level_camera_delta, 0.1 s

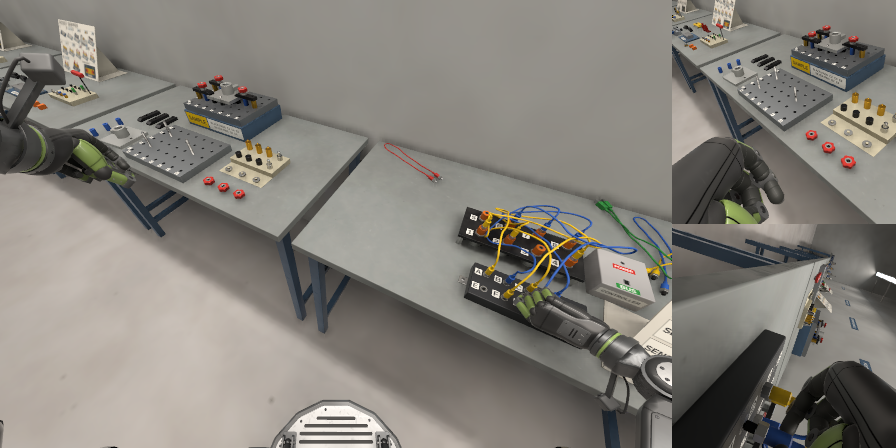R 455 553 275, 22 40 89, -97 -1 24, 2, tips 18 34 106, 18 57 108, 7 45 63, -10 43 56, -22 42 51. L -360 281 368, 35 89 30, 64 0 -76, 11, tips 17 -28 106, 17 -65 108, 6 -43 74, -10 -40 66, -21 -39 59. Base. Head 0 48. Camera 619, 0 74 67, 100 0 0

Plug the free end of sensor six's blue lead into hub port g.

R500504500500500500498t500508496i501493496m500500500r500500500l501499501 L500500500500500500501t500501500i500500500m500500500r500500500l500500500 B500500500 E500500
